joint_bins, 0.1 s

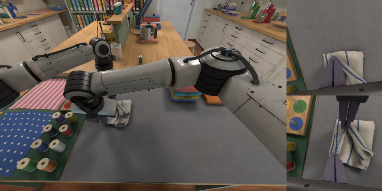R joints 94 -12 -96 85 -102 79 100, 400 170 846, 26 11 -96, 0 -99 -12, 2. L joints 84 28 -82 79 90 -98 -130, 507 151 846, -12 -1 -99, 0 -100 1, 2. Torso joints 286. Base. Head 0 46. Camera 151 0 1256, 70 0 -72, 0 -100 0

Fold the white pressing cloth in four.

128 128 128 128 128 128 128 29 128 128 128 128 128 128 128 0 128 128 128 128 128 128
